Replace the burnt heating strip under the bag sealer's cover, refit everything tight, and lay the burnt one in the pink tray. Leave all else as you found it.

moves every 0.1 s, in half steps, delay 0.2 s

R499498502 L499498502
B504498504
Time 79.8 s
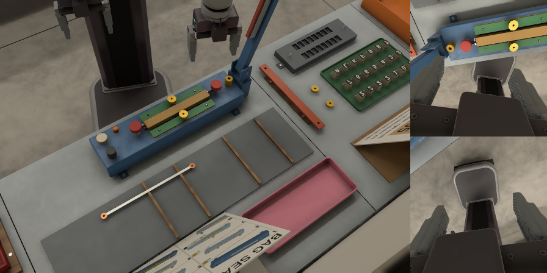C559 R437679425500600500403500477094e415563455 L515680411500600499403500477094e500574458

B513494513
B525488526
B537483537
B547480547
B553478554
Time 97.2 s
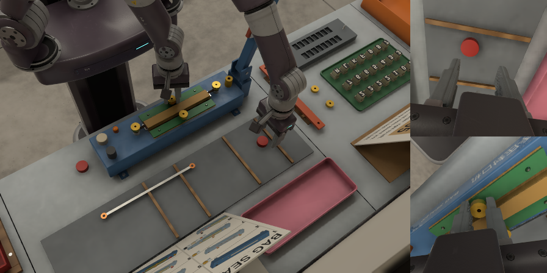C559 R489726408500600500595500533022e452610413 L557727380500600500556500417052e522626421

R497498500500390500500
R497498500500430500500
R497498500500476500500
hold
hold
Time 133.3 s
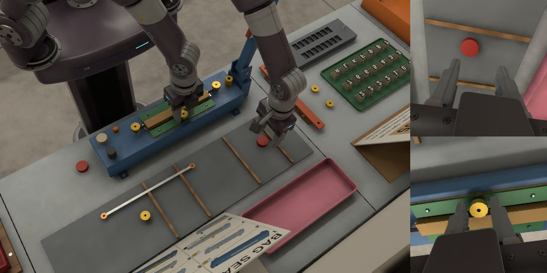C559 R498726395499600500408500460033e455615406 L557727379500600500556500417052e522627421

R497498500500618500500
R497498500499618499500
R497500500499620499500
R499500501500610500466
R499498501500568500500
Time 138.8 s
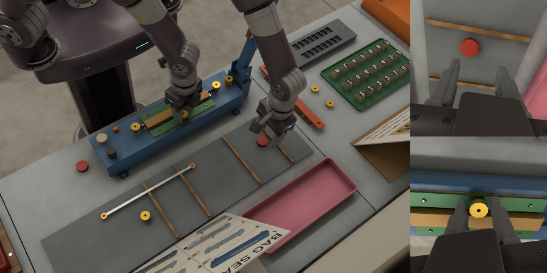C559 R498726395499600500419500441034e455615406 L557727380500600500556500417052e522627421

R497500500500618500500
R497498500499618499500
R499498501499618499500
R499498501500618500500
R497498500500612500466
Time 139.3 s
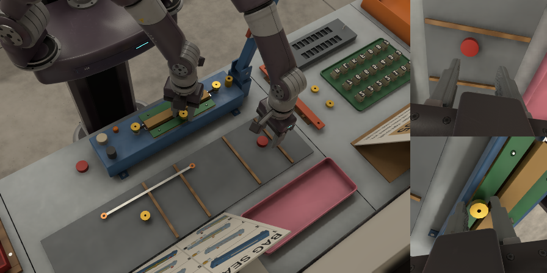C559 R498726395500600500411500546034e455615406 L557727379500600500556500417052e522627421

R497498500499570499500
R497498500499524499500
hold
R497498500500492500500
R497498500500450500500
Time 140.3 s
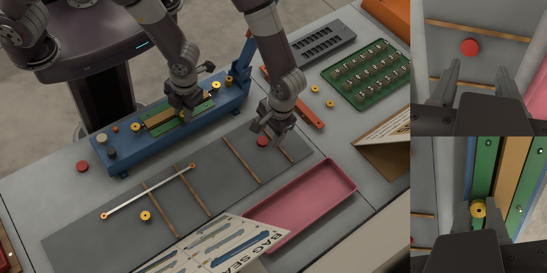C559 R498726395500600500409500542022e455615406 L557727380500600499556500417052e522627421

R497498500500382500500
R497498500501382501500
R497498500501380501500
R497498500500382500500
R497498500500382500500
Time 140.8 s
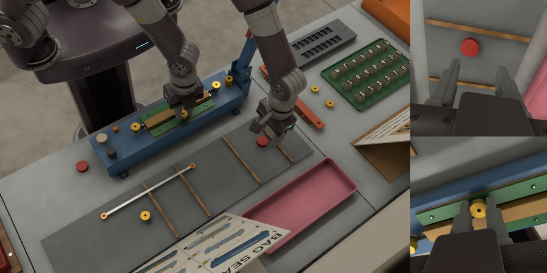C559 R498726395500600500422500437022e455615406 L557727380500600500556500417052e522627421

R497498500500382500500
R497498500500380500500
R497498500501380501500
R497500500501382501500
R497500500500382500500
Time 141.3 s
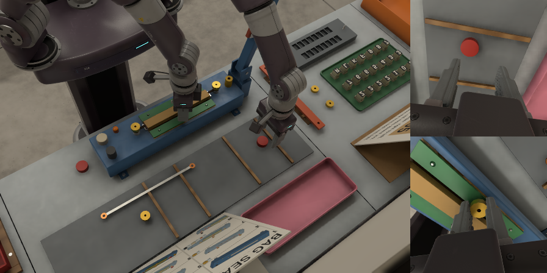C559 R498726395500600500523500403022e455615406 L557727380500600500556500417052e522627421

R497500500500382500500
R499500501501382501500
R499500501501382501500
R499500501501382501500
R499500501500380500500
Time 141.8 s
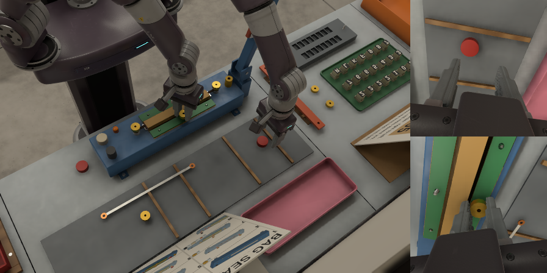C559 R498726395500600499597500476022e455615406 L557727379500600500556500417052e522627421

R499500501500382500500
R499500501501382501500
R497500500501390501500
R497500500500430500500
hold
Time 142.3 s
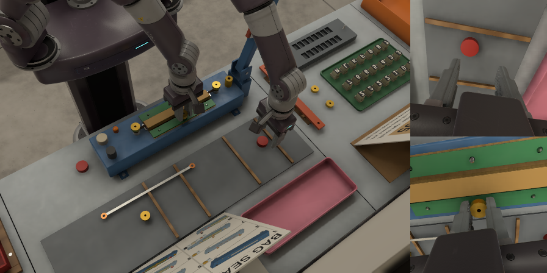C559 R498726395500600500565500576022e455615406 L556727379500600500556500417052e522627421

hold
R499500501500500500500
hold
R499500501500508500511
R497500500500550500500
R497500500500594500500
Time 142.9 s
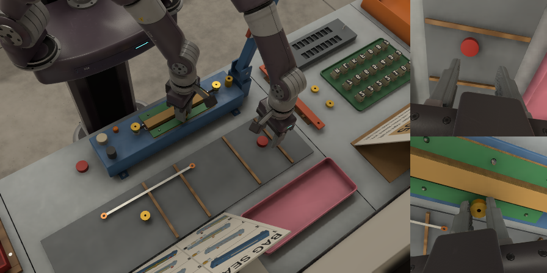C559 R498726395500600500548500588022e455615406 L557727379500600500556500417052e522627421

R497498500500616500500
R497498500500620500500
R497498500499618499500
R499498501499618499500
R499498501500620500500
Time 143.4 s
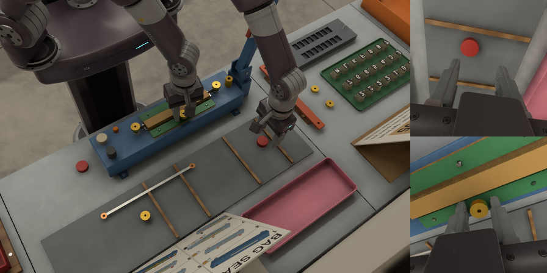C559 R498726395500600500599500516033e455615406 L557727380500600500556500417052e522627421

R497498500500618500500
R497498500500618500500
R497498500500618500500
R497498500500620500500
R497498500500620500500
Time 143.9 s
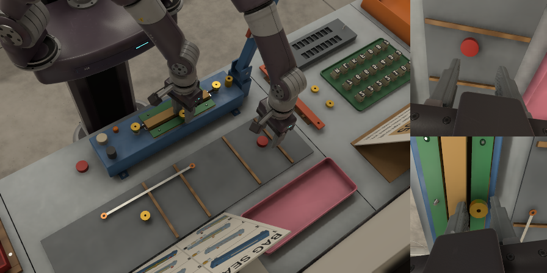C559 R498726395500600500558500419033e455615406 L557727380500600500556500417052e522627421

R499498501500618500500
R499500501500618500500
R497500500500618500500
R497498500500618500500
R497498500500618500500
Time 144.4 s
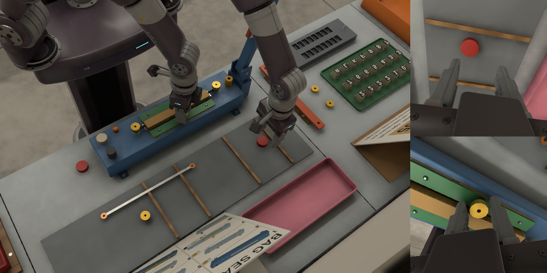C559 R498726395500600500453500412033e455615406 L557727380500600500556500417052e522627421

R499498501500618500500
R499498501499620499500
R497498500499620499500
R496498502500618500500
R496498502500618500500
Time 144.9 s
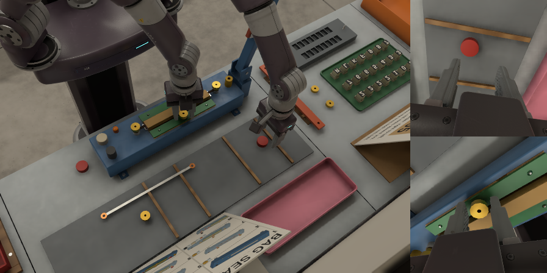C559 R498726395500600500400500504033e455615406 L557727380500600500556500417052e522627421

R499498501500618500500
R499498501500610500466
R497500500500568500500
R497500500500524500500
hold
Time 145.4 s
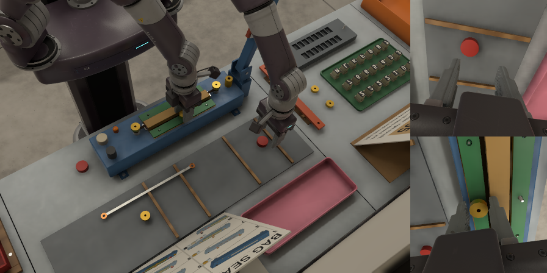C559 R498726396500600501453500588024e455615406 L557727379500600500556500417052e522627421

R497500500500492500500
R497500500500450500500
R497500500500406500500
R497500500500386500500
R497500500500380500500
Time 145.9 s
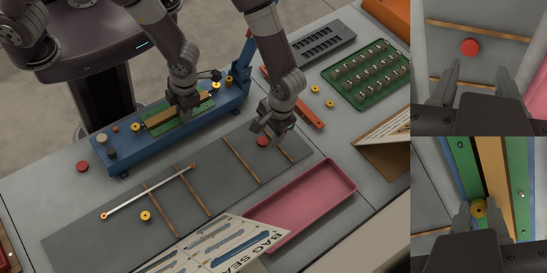C559 R498726396500600501436500577024e455615406 L557727380500600499556500417052e522627421

R497500500500378500500
R497500500500380500500
R497500500500382500500
R497500500500380500500
R497500500501380501500
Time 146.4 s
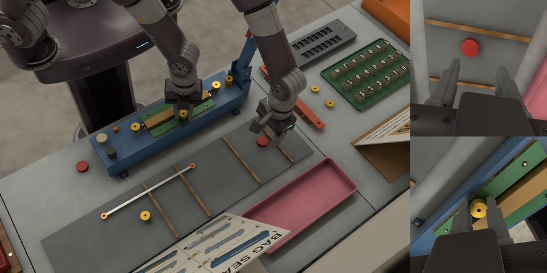C559 R498726396500600500403500477024e455615406 L557727380500600500556500417052e522627421

R497500500501380501500
R497500500500380500500
R497500500501380499500
R497500500500382500500
R499500501500382500500
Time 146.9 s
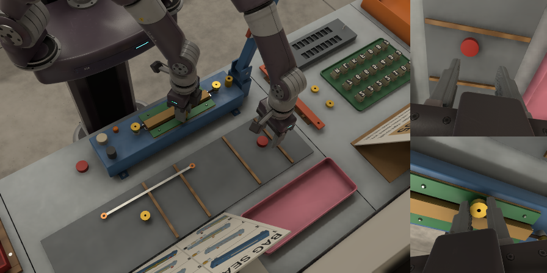C559 R498726395500600500478500402024e455615406 L557727380500600500556500417052e522627421

R499500501501382501500
R499500501501382501500
R499500501501380501500
R499500501501380501500
R499500501501380501500
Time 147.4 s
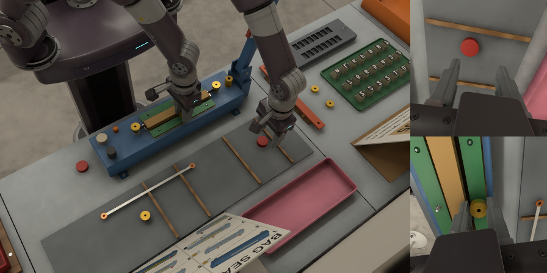C559 R498726395500600499577500437024e455615406 L557727379500600500556500417052e522627421

R499500501501380501500
R499498501501382501500
R497498503500382500500
R496496502500382500500
R496494502501390501500
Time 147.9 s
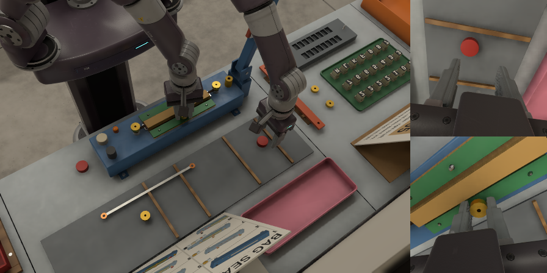C559 R498726395500600500591500542024e455615406 L557727379500600500556500417052e522627421

R496494502501430501500
R496494502500474500500
hold
hold
R497498500500500500500
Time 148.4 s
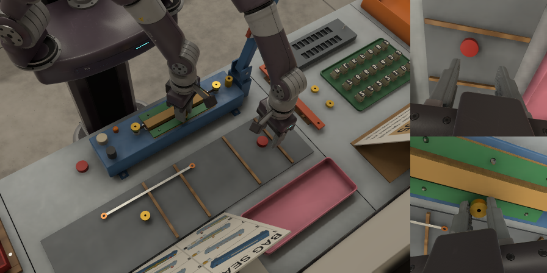C559 R498726395500600500547500588024e454615406 L557727379500600500556500417052e522627421

hold
hold
hold
R496496502500552500510
R496496502500600500500
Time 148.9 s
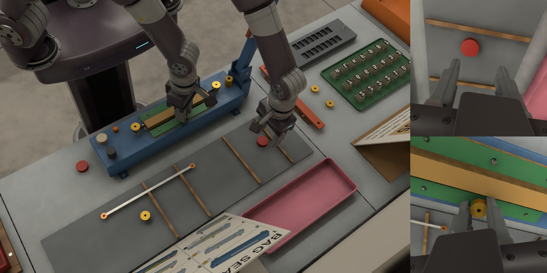C559 R498726395500600500547500588024e455615406 L557727380500600500556500417052e522627421

R497496500500618500500
R499498499500620500500
R499498501500618500500
R499500501500618500500
R497500500499620501500
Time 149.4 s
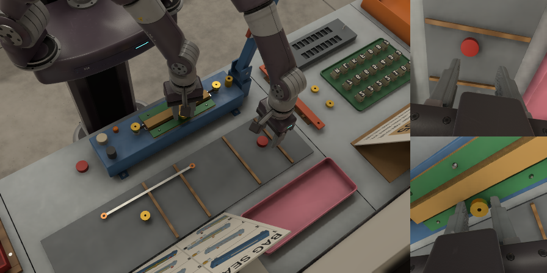C559 R498726395500600500600500505034e454615406 L557727379500600500556500417052e522627421

R497498500499620501500
R499498501499618499500
R497498500499618499500
R497500500500618500500
R497500500500620500500
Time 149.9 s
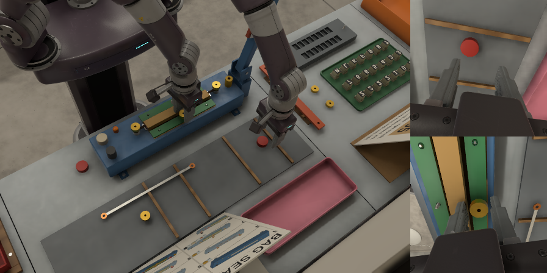C559 R498726395500600500549500413034e454615406 L557727380500600500556500417052e522627421

R497500500500620500500
R497498500500618500500
R499498501500618500500
R499498501500620500500
R497498500499618499500
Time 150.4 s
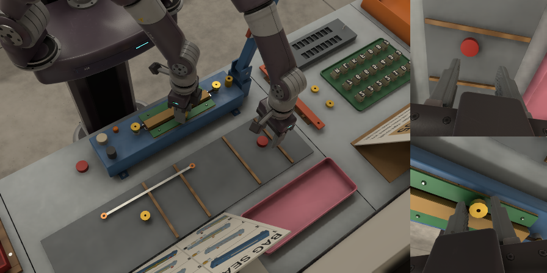C559 R498726395500600500443500418034e455615406 L557727380500600500556500417052e522627421

R497498500499618499500
R499500501500620500500
R499500501500620500500
R497500500500618500500
R497498500500620500500
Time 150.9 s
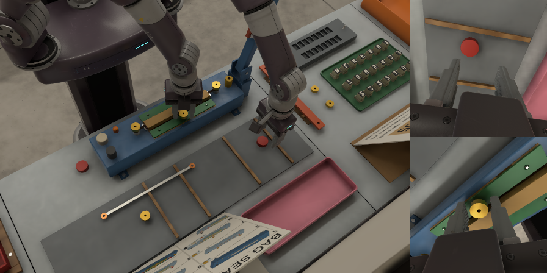C559 R498726395500600500401500514034e455615406 L557727380500600500556500417052e522627421

R497498500499620499500
R497498500499610499466
R496500502500568500500
R497500500500524500500
hold
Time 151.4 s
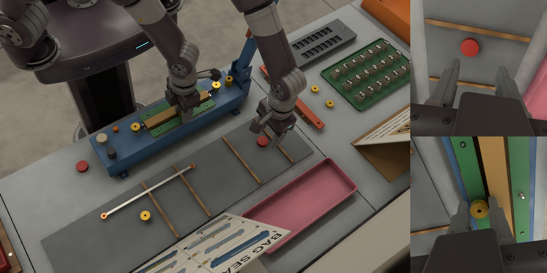C559 R498726395500600500455500589023e455615406 L557727380500600499556500417052e522627421

R497500500500490500500
R499500501500450500500
R499500501500406500500
R499500501500384500500
R497500500500382500500
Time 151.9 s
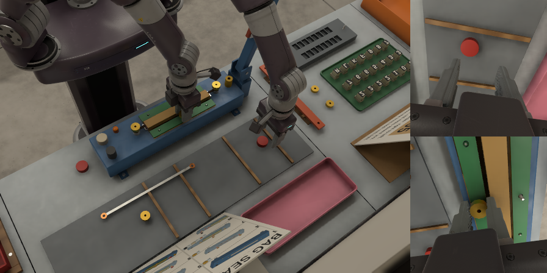C559 R498726395500600500428500569023e455615406 L557727379500600500556500417052e522627421

R497500500500380500500
R497500500501380501500
R497500500501382501500
R497500500500382500500
R497500500500382500500
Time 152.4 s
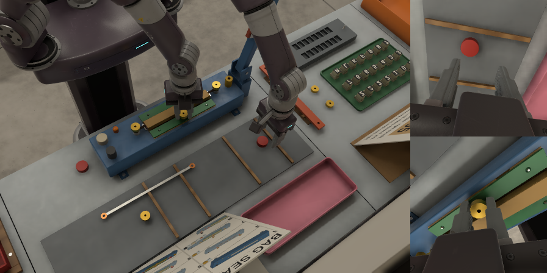C559 R498726395500600500406500466022e455615406 L557727380500600499556500417052e522627421

R497500500501382501500
R497500500501380501500
R497500500500380500500
R497500500500380500500
R497500500500382500500
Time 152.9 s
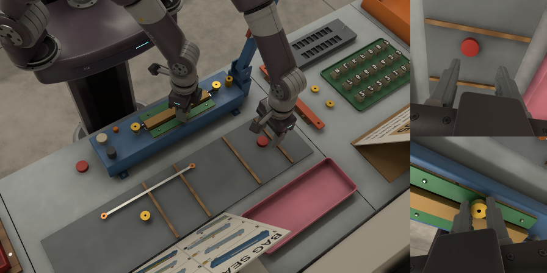C559 R498726395500600500489500401022e455615406 L557727380500600499556500417052e522627421

R497500500500382500500
R497500500500382500500
R497500500500382500500
R497500500501382501500
R497500500501382501500
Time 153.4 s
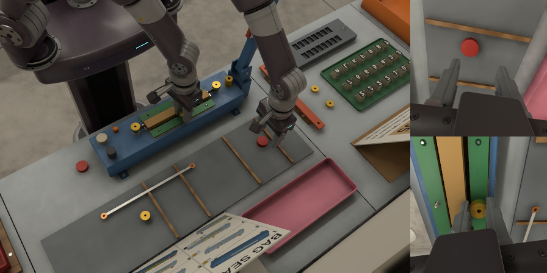C559 R498726395500600500584500446022e455615406 L557727380500600499556500417052e522627421

R497500500500380500500
R497498500500380500500
R497498500500382500500
R497496500500382500500
R497494500500388500500
